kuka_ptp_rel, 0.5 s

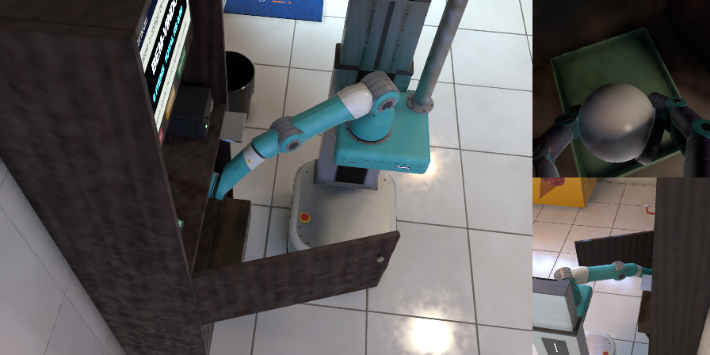R joints 59 94 35 135 -47 20, 258 -581 640, -29 -60 -75, -90 43 1, 55, tips 0 -37 122, 10 29 123, -10 36 123. Torso joints 489. Camera 1223 -217 2234, -55 -5 -83, -12 99 2

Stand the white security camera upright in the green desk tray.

PTP_REL {A1 0.27, A2 1.88, A3 -1.92, A4 1.12, A5 0.27, A6 -1.16}
GRIP(39.8)
